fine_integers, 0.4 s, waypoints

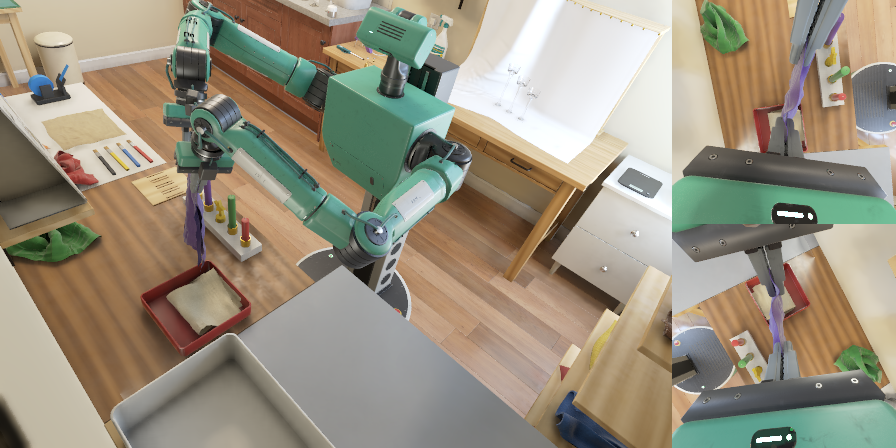R 611 -132 1135, 29 31 -91, 93 -31 19, 2. L 646 -43 1124, 10 -32 -94, -93 30 -19, 2. Base. Camera 991 646 1727, -58 -46 -67, -71 69 14
61130,-13212,113524,-23986,-17933,-6563,206,64599,-4270,112394,17360,-24440,4823,219,0,0,0

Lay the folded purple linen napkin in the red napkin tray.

64379,-3261,112137,-20115,-20550,-4833,0,64495,6088,111021,21220,-20982,3719,0,-14,2,-3
